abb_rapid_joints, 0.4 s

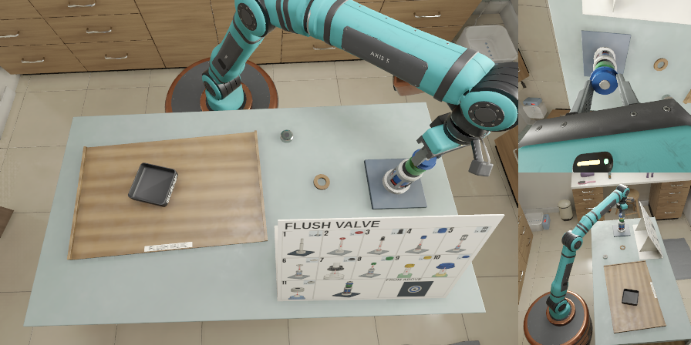R joints -7 23 57 0 99 -155, 870 97 1074, 0 0 -100, -32 -95 0, 43. Base. Camera 868 -363 1688, -31 20 -93, 60 80 -3
MoveAbsJ [-6.8,23.4,57.1,0.1,99.3,-154.5], vmax, fine, tool0;
g_MoveTo 42.7;
Set_base [0.0,0.0,0.0];

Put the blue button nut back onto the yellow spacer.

MoveAbsJ [-6.8,23.3,58.0,0.1,98.6,-154.5], vmax, fine, tool0;
g_MoveTo 31.7;
Set_base [0.1,-0.1,0.0];
